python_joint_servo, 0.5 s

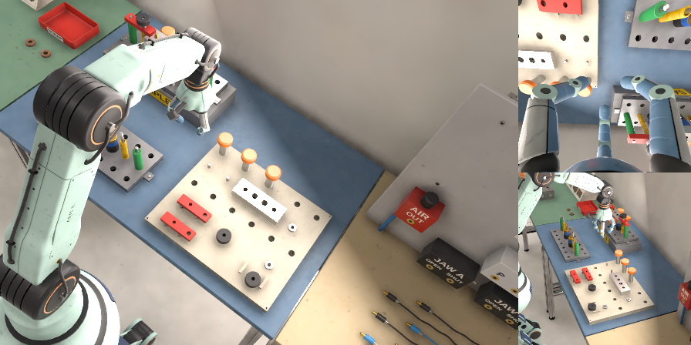R joints -5 19 92 -1 62 -58, 497 40 188, 0 0 -100, 45 89 0, 55, tips 0 -35 146, 30 18 147, -30 18 146. Torso joints 280. Base. Camera -61 -377 1149, 48 18 -86, 57 -81 16
arm.servo_j([-0.081, 0.332, 1.605, -0.014, 1.074, -1.020])
arm.gripper.move(0.055)
arm.move_thumb(0.000, -0.035, 0.146)
arm.move_index(0.030, 0.018, 0.147)
arm.move_middle(-0.030, 0.018, 0.146)
torso.move(0.280)
base.move(0.000, 0.000, 0.000)

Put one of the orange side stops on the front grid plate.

arm.servo_j([0.026, 0.570, 1.379, 0.008, 1.058, -1.089])
arm.gripper.move(0.056)
arm.move_index(0.031, 0.018, 0.147)
arm.move_middle(-0.031, 0.018, 0.147)
